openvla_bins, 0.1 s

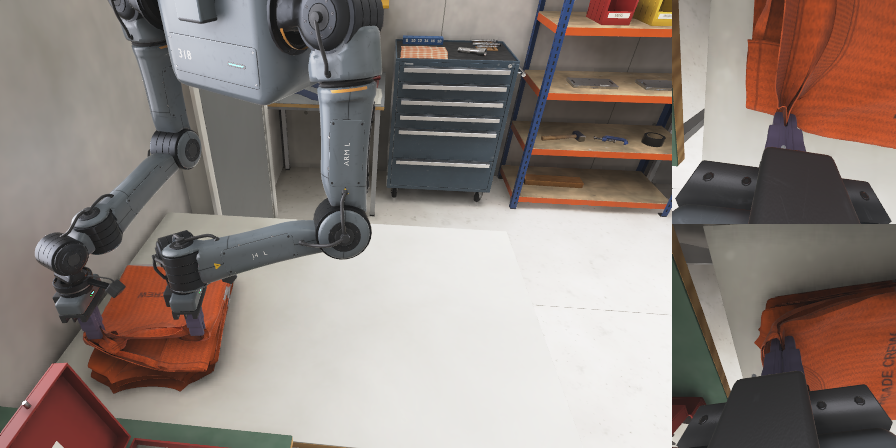R -520 232 948, 1 84 54, -5 -54 84, 4. L -304 228 960, 1 84 54, -5 -54 84, 3. Base. Camera 869, 0 -81 -58

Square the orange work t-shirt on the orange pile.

128 128 127 128 128 128 0 128 128 127 128 128 128 0 128 128 128
